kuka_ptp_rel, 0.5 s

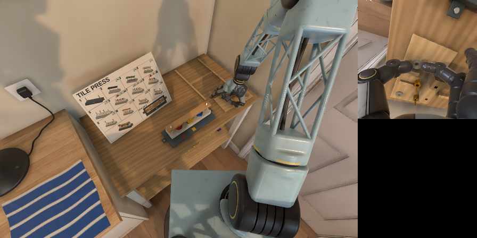R joints 9 39 1 118 -1 23 -60, 628 -76 831, 1 1 -100, 60 80 1, 15, tips 0 -21 158, 30 104 171, 0 17 160, -30 109 169. Torso joints 510. Base. Head 1 59. Camera 9 205 1646, 52 1 -85, 2 -100 0

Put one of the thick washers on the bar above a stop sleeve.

PTP_REL {A1 -4.90, A2 -11.61, A3 3.38, A4 7.24, A5 -2.39, A6 4.63, A7 -0.24}
GRIP(0.8)
SET_thumb({thumb_x 0.0, thumb_y 0.9, thumb_z -0.4})
SET_index({index_x 0.0, index_y -5.8, index_z 3.2})
SET_ring({ring_x 0.0, ring_y -9.6, ring_z 5.0})
